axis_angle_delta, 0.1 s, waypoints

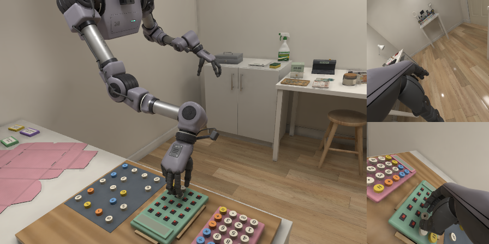R 510 -448 77, 1 -1 -100, -18 -98 0, 29, tips 15 25 124, 22 69 126, 5 69 125, -11 40 66, -27 38 59. L 325 366 202, 0 0 -100, -100 0 0, 96, tips 15 12 123, 26 -105 124, 5 -106 125, -16 -106 122, -40 -102 103. Base. Camera 800 -1012 588, -39 82 -42, 91 40 -8

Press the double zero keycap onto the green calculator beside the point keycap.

right position: -0.4 0.0 0.0; rotation: 0.00 0.00 -1.00 9.0; gripper: 2.9; thumb: 0.0 0.0 -0.1; index: 0.0 0.1 0.0; middle: 0.0 0.0 0.0; ring: 0.0 0.0 0.0; little: 0.0 0.0 -0.1
left position: 0.0 0.0 0.1
base: 0.0 0.0 0.0
